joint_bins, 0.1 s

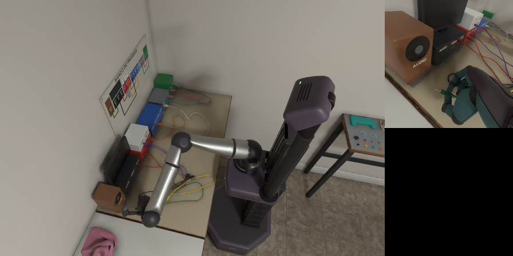R joints -16 73 59 74 -96 94 165, 561 332 35, 36 11 -93, 31 -95 1, 0, tips 18 35 107, 19 54 108, 7 44 64, -10 43 58, -21 41 52. Torso joints 662. Base. Camera 191 681 1220, 15 -61 -78, -97 -23 0

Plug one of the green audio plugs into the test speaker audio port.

123 132 127 112 132 134 129 0 128 128 128 128 128 128 128 128 128 128 128 128 128 128 128 128 128 128 128
